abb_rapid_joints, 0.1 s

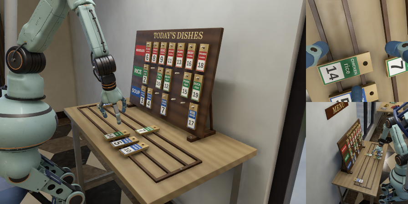R joints 52 26 126 50 33 -55, 271 -264 852, 24 18 -95, 74 -68 5, 84, tips 0 -50 146, 43 25 147, -43 25 147. Torso joints 253. Base. Camera -118 -1123 1201, 55 78 -29, 82 -57 1
MoveAbsJ [52.1,25.7,126.3,50.1,32.5,-54.8], vmax, fine, tool0;
g_MoveTo 84.0;
Set_thumb [0.0,-50.1,146.3];
Set_index [43.3,24.7,146.6];
Set_middle [-43.4,24.9,146.6];
Set_torso [252.8];
Set_base [0.0,0.0,0.0];

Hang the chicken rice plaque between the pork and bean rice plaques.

MoveAbsJ [50.8,26.7,126.2,35.3,25.8,-61.5], vmax, fine, tool0;
g_MoveTo 84.2;
Set_thumb [0.0,-50.3,146.3];
Set_index [43.6,25.0,146.5];
Set_middle [-43.6,25.0,146.6];
Set_base [0.1,0.0,0.0];
